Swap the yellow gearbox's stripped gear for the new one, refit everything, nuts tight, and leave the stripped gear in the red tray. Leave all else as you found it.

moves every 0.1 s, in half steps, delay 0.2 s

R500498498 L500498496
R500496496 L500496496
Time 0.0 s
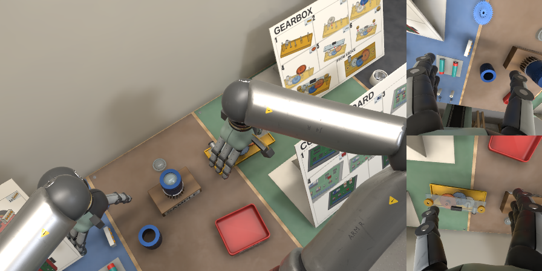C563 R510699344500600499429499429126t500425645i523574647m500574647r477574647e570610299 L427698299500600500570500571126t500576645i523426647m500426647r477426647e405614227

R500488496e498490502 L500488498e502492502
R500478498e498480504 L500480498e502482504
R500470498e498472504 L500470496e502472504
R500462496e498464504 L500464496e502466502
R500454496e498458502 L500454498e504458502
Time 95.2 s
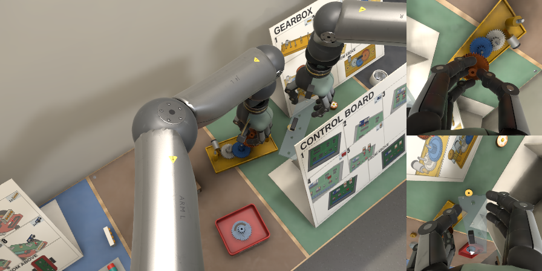C563 R559704380504600498592496460042t500469645i523529646m500529646r477529646e609598341 L520714365500600499414501550011t500513645i523494645m500484648r477497644e478613311

hold
hold
L500504496502500500500
L500510494
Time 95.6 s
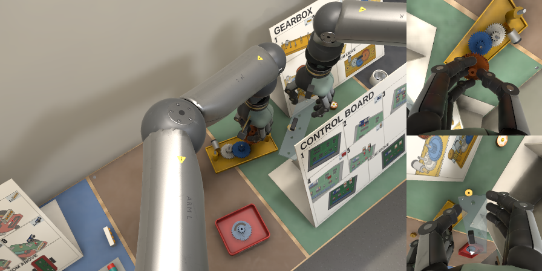C563 R559703379504600498592496461042t500469645i523529646m500529646r477529646e609598341 L520714366500600500414500551011t500513645i523494645m500484648r477497644e480613311

L498512494
L498512496
L498512498
L500510498
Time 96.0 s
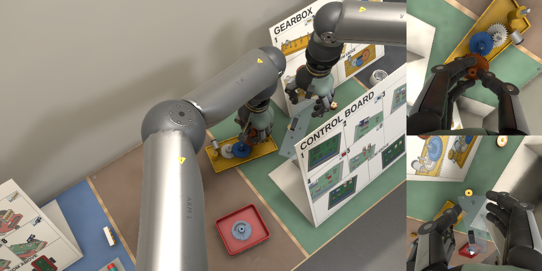C563 R559703380504600498592496461042t500469645i523529646m500529646r477529646e609598341 L520716366500600500414500551011t500513645i523494645m500484648r477497644e480615311

L500508496
L498506496
hold
hold
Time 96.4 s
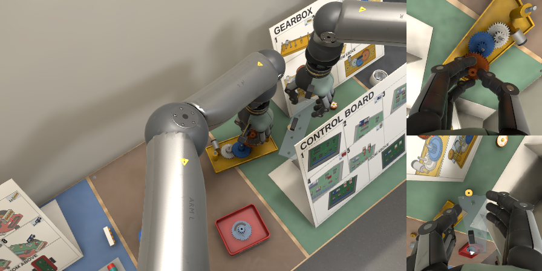C563 R559703380504600498592496460042t500469645i523529646m500529646r477529646e609598341 L520719366500600500414500551011t500513645i523494645m500484648r477497644e481616311

Lt500494498m500513495
hold
hold
L498504496
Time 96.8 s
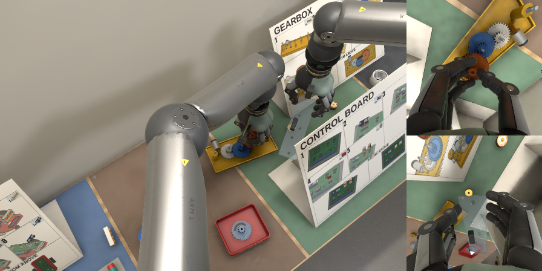C563 R559703379504600498592496460042t500469645i523529646m500529646r477529646e610598341 L520720366500600500414500551011t500513645i523494645m500484648r477497644e481617311

L498510496
L498516496
L498518496r500500501
L500516496
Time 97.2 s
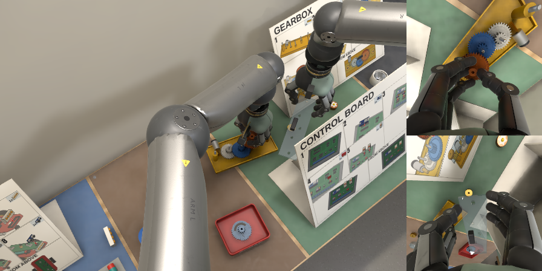C563 R559703379504600498592496460042t500469645i523529646m500529646r477529646e610598341 L520721366500600500414500551011t500513645i523494645m500484647r477497644e481618311

L500510498t500495498m500509497
Lt500498499m500503499r500500499
Lt500501500m500499500
Li500499500r500499499
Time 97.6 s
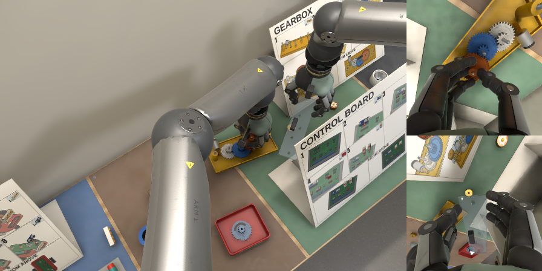C563 R559703379504600498592496460042t500469645i523529646m500529646r477529646e610598341 L520724366500600500414500550011t500513645i523494645m500484647r477496645e483620311

Lt500501500i500498500m500499500r500498500
Lt500501500m500499500r500498500
Lt500503500i500496500m500496500r500496500
Lt500507500i500491501m500493500r500490501
Lt500511499i500488501m500490499r500486502
Lt500511499i500489501m500490499r500487502
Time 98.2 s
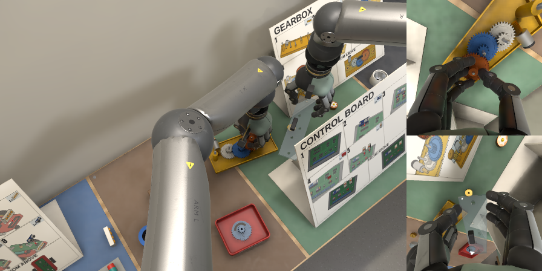C563 R559703379504600498592496461042t500469645i523529646m500529646r477529646e609598341 L520724366500600500414500551016t500516645i523492645m500482647r477494644e483620311

Lt500510499i500492501
L498498496t500502500m500501500r500495501
Lt500498501m500504501
L498496496m500506501r500497501
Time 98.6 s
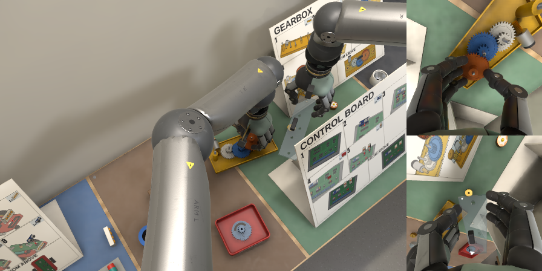C563 R559703379504600498592496461042t500469645i523529646m500529646r477529646e609598341 L520725366500600500414500551037t500527644i523480646m500472646r477481646e483620311

hold
Lt500498500m500503500r500497501
hold
hold
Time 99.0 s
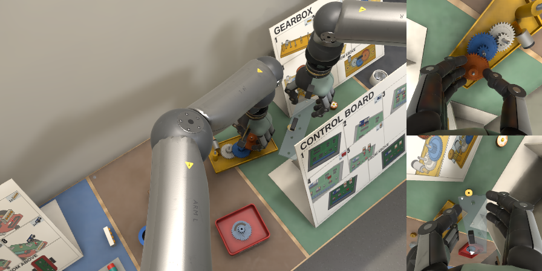C563 R559703379504600498592496461042t500469645i523529646m500529646r477529646e609598341 L520724366500600500414500551029t500524645i523479646m500477647r477479647e483620311

L500490496
L500482496t500501500i500498501m500499500r500496500
L498470498t500502500i500497501m500498500
L494462496500496500500r500498500
L482458495500488500500i500498500
